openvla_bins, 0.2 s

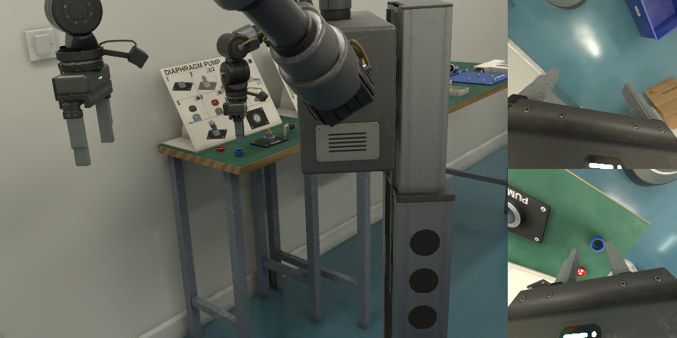R -43 -100 1835, 7 94 33, -8 33 -94, 45. L -249 -37 913, 7 94 33, -6 33 -94, 110. Base. Camera 563, -7 -94 -33

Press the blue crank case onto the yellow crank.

125 132 125 127 125 126 104 128 128 128 128 128 128 255 128 128 128
